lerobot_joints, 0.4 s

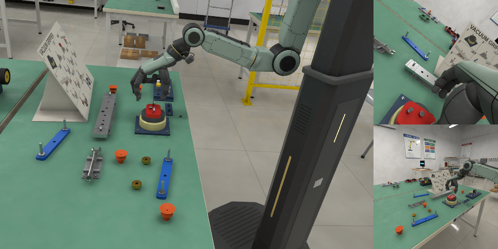R joints -60 -2 108 0 -67 0, 308 438 929, 1 3 -100, 50 87 3, 69, tips 19 12 149, 31 99 150, 8 99 150, -13 48 80. Torso joints 790. Base. Camera -645 1004 1432, 69 -54 -48, -56 -82 11
{"j1.pos": -60.0, "j2.pos": -1.6, "j3.pos": 107.6, "j4.pos": 0.3, "j5.pos": -67.3, "j6.pos": -0.1, "grip.pos": 59, "thumb_x.pos": 19.1, "thumb_y.pos": 11.7, "thumb_z.pos": 148.8, "index_x.pos": 30.6, "index_y.pos": 99.3, "index_z.pos": 150.0, "middle_x.pos": 8.2, "middle_y.pos": 99.3, "middle_z.pos": 149.6, "ring_x.pos": -13.2, "ring_y.pos": 48.3, "ring_z.pos": 79.6, "t1.pos": 790.2, "forward.pos": 0.0, "left.pos": 0.0, "turn_left.pos": 0.0}

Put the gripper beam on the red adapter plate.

{"j1.pos": -56.2, "j2.pos": 8.4, "j3.pos": 94.8, "j4.pos": 3.3, "j5.pos": -64.7, "j6.pos": -4.8, "grip.pos": 56, "thumb_x.pos": 19.2, "thumb_y.pos": 15.5, "thumb_z.pos": 148.8, "index_x.pos": 30.6, "index_y.pos": 97.1, "index_z.pos": 150.0, "middle_x.pos": 8.2, "middle_y.pos": 97.3, "middle_z.pos": 149.6, "ring_x.pos": -14.2, "ring_y.pos": 48.3, "ring_z.pos": 79.6, "t1.pos": 790.2, "forward.pos": 0.0, "left.pos": 0.0, "turn_left.pos": 0.0}
